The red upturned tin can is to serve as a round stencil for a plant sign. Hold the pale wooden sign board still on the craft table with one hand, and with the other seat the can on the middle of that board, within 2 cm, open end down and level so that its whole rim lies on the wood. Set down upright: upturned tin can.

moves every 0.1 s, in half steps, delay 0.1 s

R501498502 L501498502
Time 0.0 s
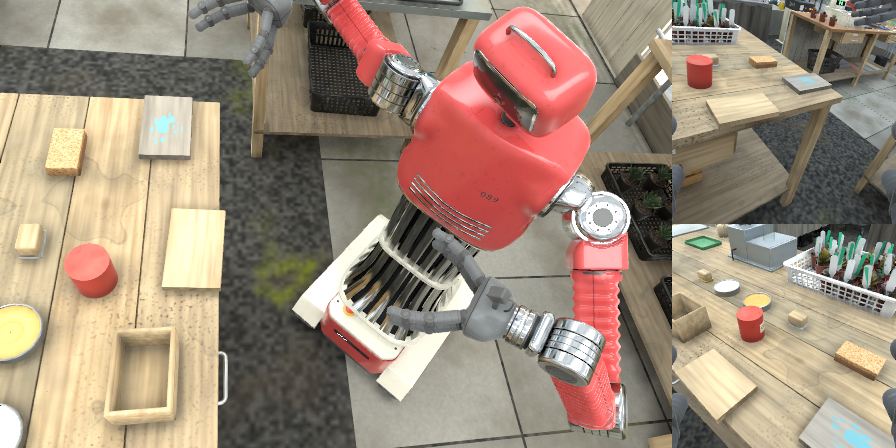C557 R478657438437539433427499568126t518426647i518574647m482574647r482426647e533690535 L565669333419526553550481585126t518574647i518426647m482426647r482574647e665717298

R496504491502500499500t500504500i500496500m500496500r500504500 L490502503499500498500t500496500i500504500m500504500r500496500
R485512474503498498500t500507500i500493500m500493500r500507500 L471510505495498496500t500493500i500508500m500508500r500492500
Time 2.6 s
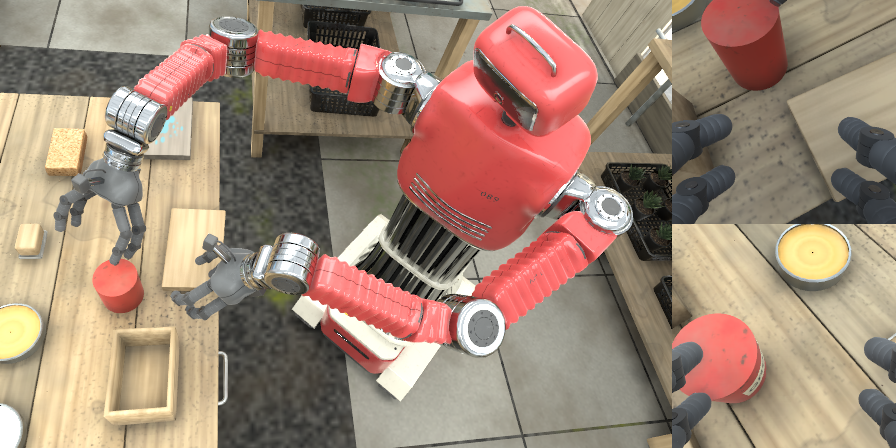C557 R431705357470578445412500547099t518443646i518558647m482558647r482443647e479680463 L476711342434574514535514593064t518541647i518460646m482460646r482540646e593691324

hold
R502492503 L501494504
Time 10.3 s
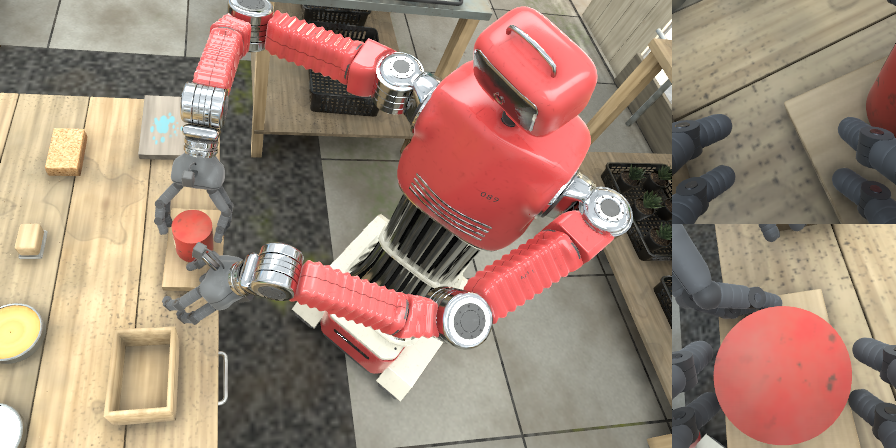C557 R470713372496580440400500507086t519449647i518551647m482551647r482449647e485682487 L472721343434574514535513593064t518541647i518460646m482460646r482541647e590695329

R505430549t500496500i500505500m500504500r500495500 L522444483r500502500
R505428559t500493500i500508500m500508500r500492500 L532426473r500494499
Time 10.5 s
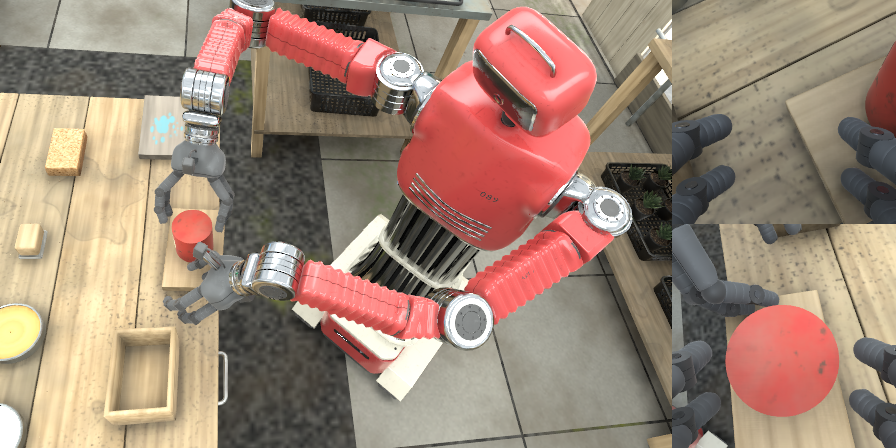C557 R471707376496580440400500507087t519448647i518551647m482551647r482449647e486680490 L472719343435574514535513593064t518541647i518460646m482460646r482548647e591694328

R507432565t500490500i500510500m500510500r500490500 L539418465r500493499
R506436568t500489500i500511500m500511500r500489500 L542418463t500503500i500496500m500496500r500497499
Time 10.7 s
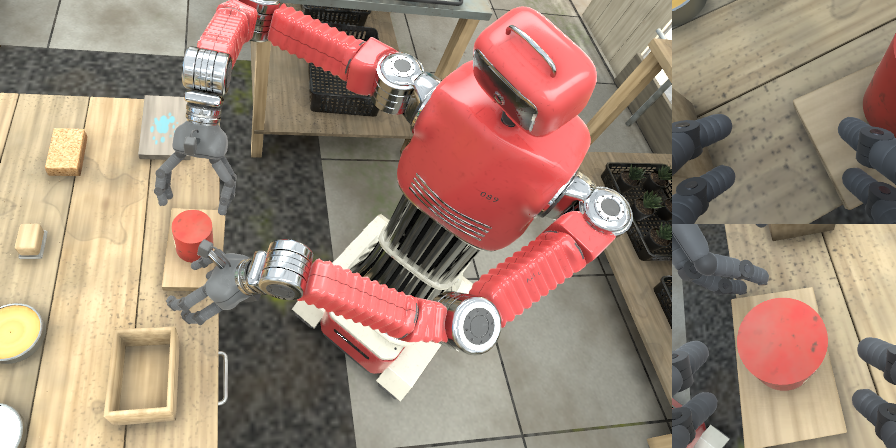C557 R471700381496580440400500507094t519445647i518555647m482555647r482445647e488679494 L475712340434574514535514593064t518541647i518460646m482460646r482547647e593691325

R506444564t500491500i500511500m500511500r500489500 L542422466t500506500i500493500m500493500r500504500
R505452559t500492501i500512500m500512500r500489500 L539430468t500509500i500490500m500490500r500508500e521476474
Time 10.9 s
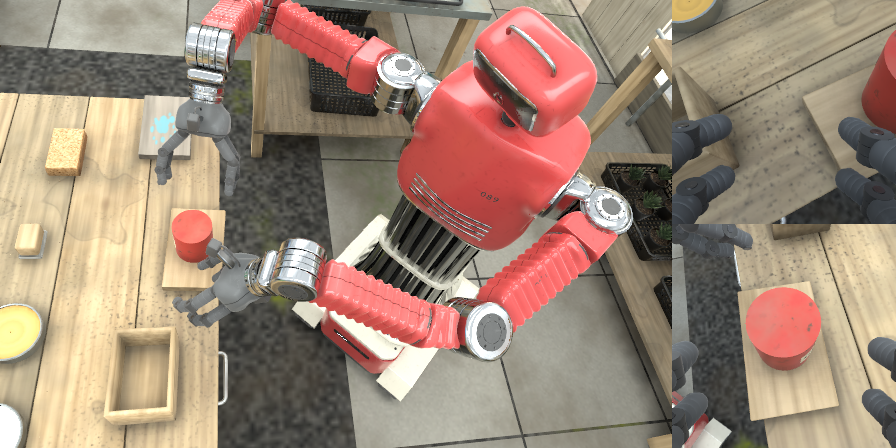C557 R472693388496580440400500507108t519438647i518561647m482561647r482438647e490677498 L480704336434574514535514593066t518541647i518459647m482459647r482543646e595688321

R504464545t500493501i500509500m500509500r500491500 L531446474t500511500i500489500m500489500r500510500
R501476532t500494500r500495500 L521464481t500511500i500488500m500488500r500511500
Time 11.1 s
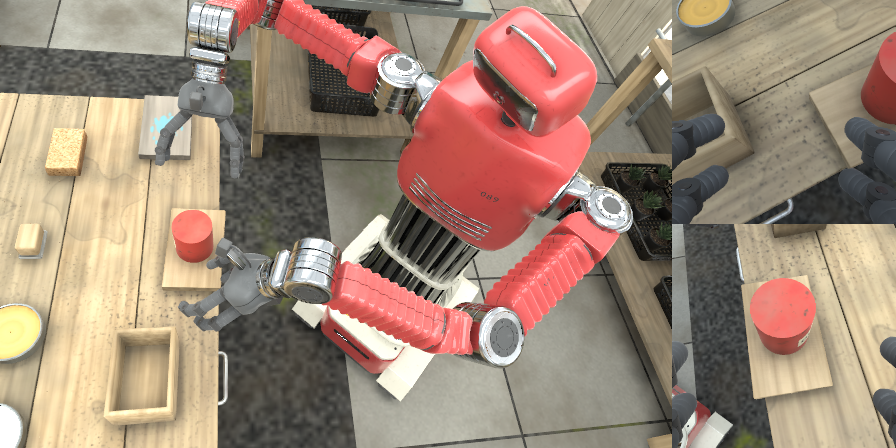C557 R472688394496580440400500507121t519432647i518569647m482569647r482431647e493676502 L484697332434574514535514593076t518546647i518454647m482454647r482546647e598685318

R502488516i500501500 L511480492t500512500i500488500m500488500r500512500
Lt500511500i500489500m500489500r500512500
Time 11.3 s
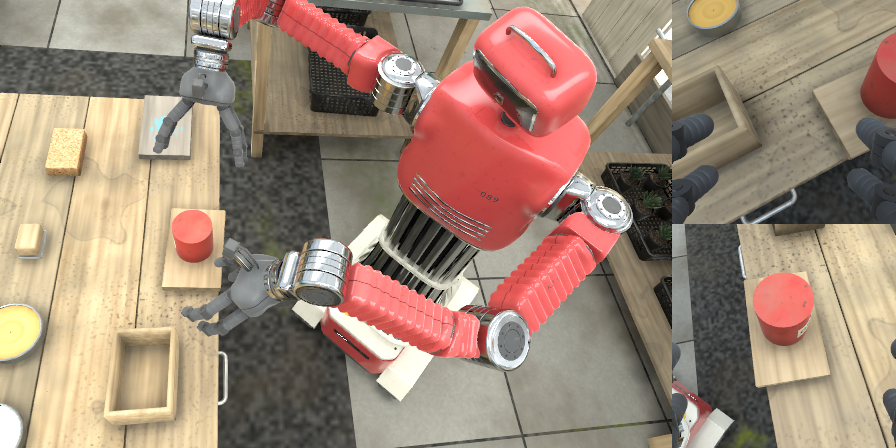C557 R472686398496580440400500507126t519427647i518574647m482574647r482426647e494676504 L486693330434574514535514593090t518554647i518447647m482447647r482553647e599683316

R501498502 Lt500511500i500489500m500489500r500511500
Lt500510500i500489500m500489500r500511500
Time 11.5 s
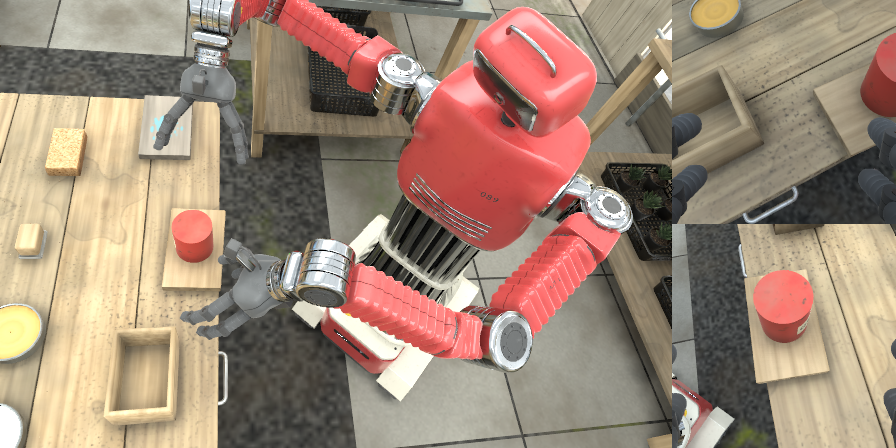C557 R472686399496580440400500507126t519426647i518574647m482574647r482426647e494676504 L486692330434574514535514593105t518561647i518440647m482440647r482560647e599683316

Lt500507501i500490500m500490500r500510500
Lt500505500
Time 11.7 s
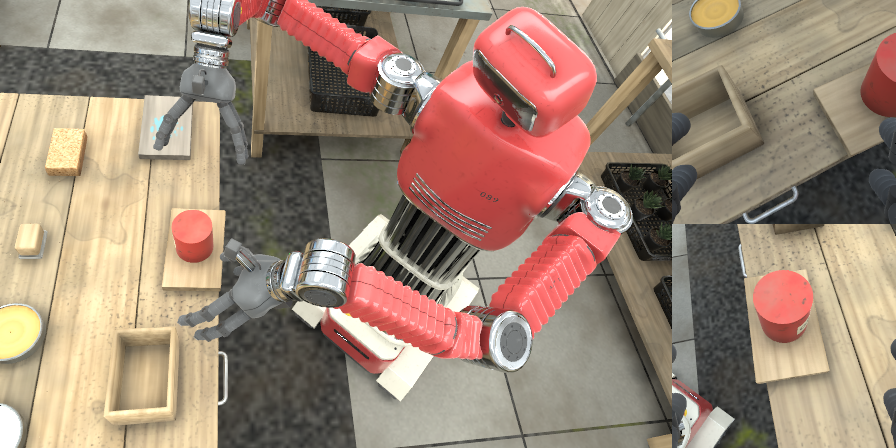C557 R472686398496580440400500507126t519426647i518574647m482574647r482426647e494676504 L486692330434574514535514593120t518568647i518432647m482432647r482568647e599683316

L501496502t500503500
Lt500502499
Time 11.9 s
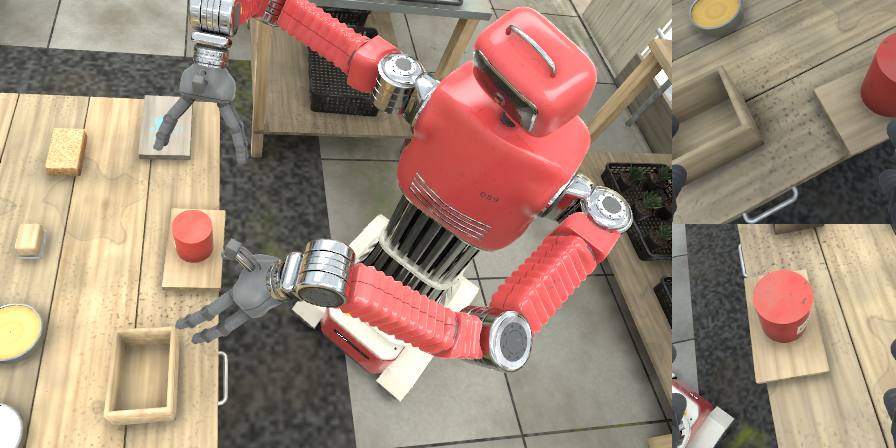C557 R472686398496580440400500507126t519426647i518574647m482574647r482426647e494676504 L486692330434574514535514593126t518572647i518426647m482426647r482574647e599683316

R502496503
hold
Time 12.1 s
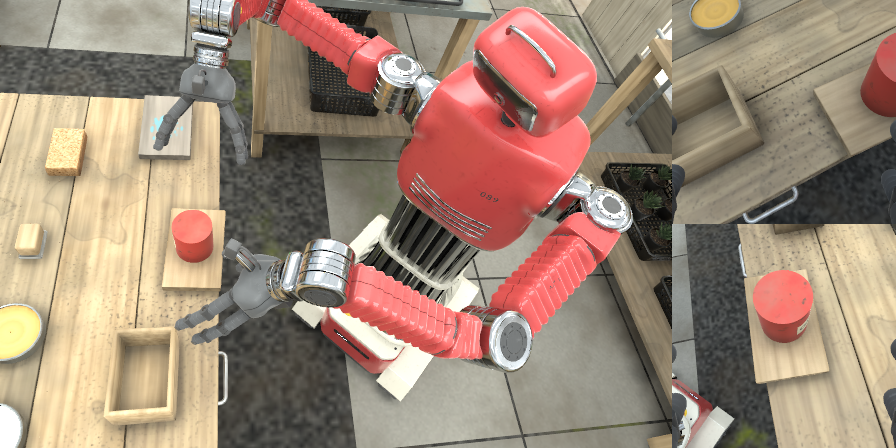C557 R472686398496580440400500507126t519426647i518574647m482574647r482426647e494676504 L486692330434574514535514593126t518574647i518426647m482426647r482574647e599683316

hold
hold
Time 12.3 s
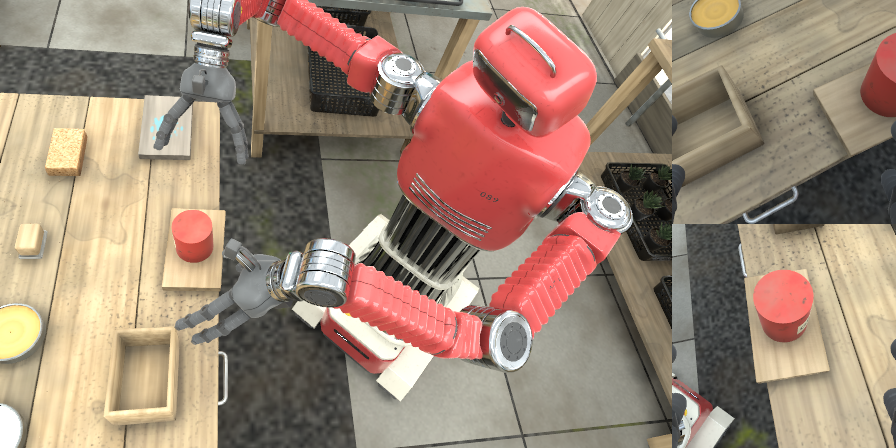C557 R472686399496580440400500507126t519426647i518574647m482574647r482426647e494676504 L486692330434574514535514593126t518574646i518426647m482426647r482574647e599683316

hold
hold
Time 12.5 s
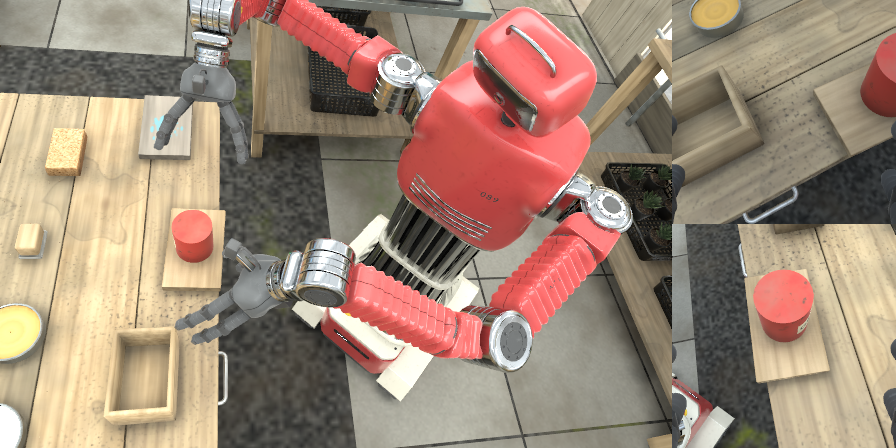C557 R472685399496580440400500507126t519426647i518574647m482574647r482426647e494676504 L486692330434574514535514593126t518574646i518426647m482426647r482574647e599683316

hold
hold
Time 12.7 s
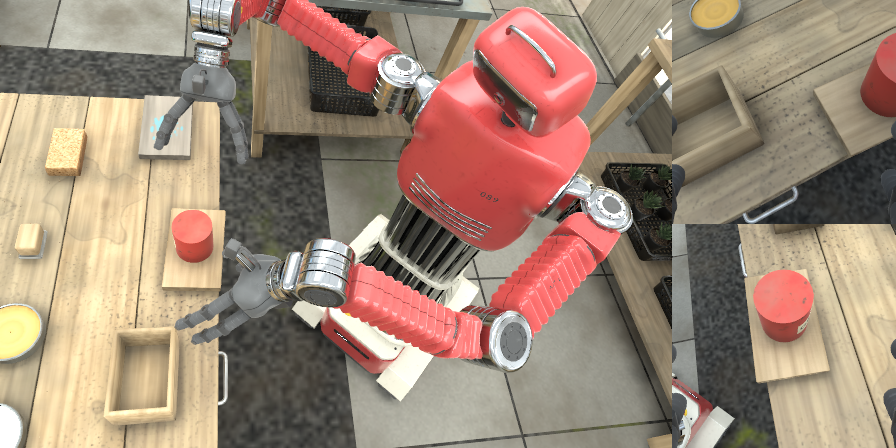C557 R472685399496580440400500507126t519426647i518574647m482574647r482426647e494676504 L486692330434574514535514593126t518574646i518426647m482426647r482574647e599683316

hold
hold
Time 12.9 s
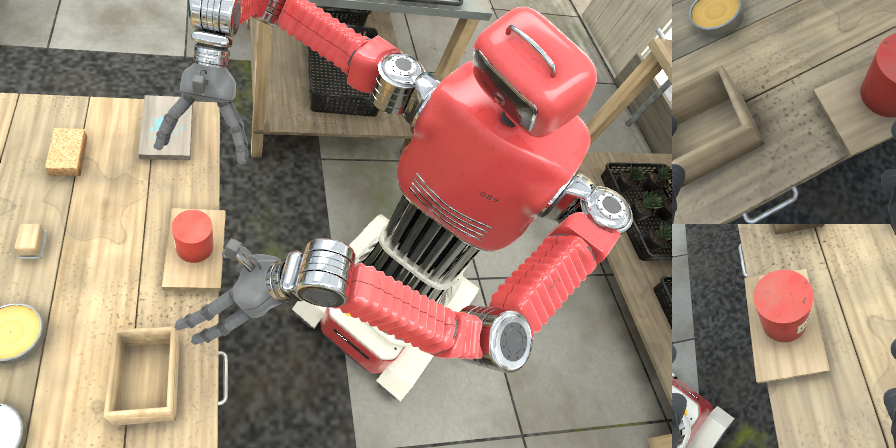C557 R472685399496580440400500507126t519426647i518574647m482574647r482426647e494676504 L486692330434574514535514593126t518574646i518426647m482426647r482574647e599683316

done
